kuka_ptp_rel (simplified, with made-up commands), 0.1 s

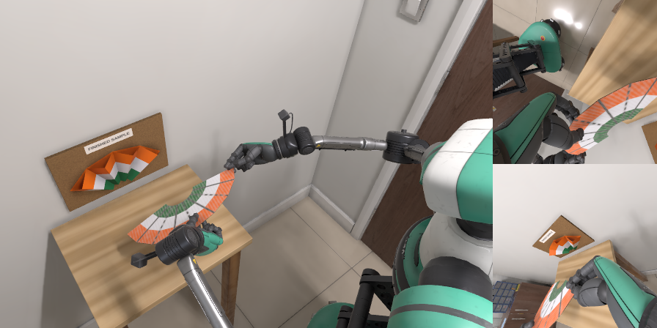R joints 42 48 -39 109 -130 35 -68, 603 -86 218, 31 94 -16, 86 -34 -38, 0, tips 16 52 120, 25 51 126, 5 39 118, -10 43 56, -22 42 51. L joints 59 35 -33 86 -93 90 -10, 591 106 207, 47 -83 -29, 52 0 85, 12, tips 15 -32 125, 24 -59 126, 7 -59 126, -10 -40 66, -22 -39 59. Torso joints 234. Base. Camera 292 558 1002, 26 -63 -73, -90 -44 6

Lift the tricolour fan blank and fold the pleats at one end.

L: GRIP(1.9)
L: SET_thumb({thumb_x 0.0, thumb_y -1.4, thumb_z 0.0})
L: SET_index({index_x 0.0, index_y 2.0, index_z 0.1})
L: SET_middle({middle_x 0.0, middle_y 1.7, middle_z 0.1})
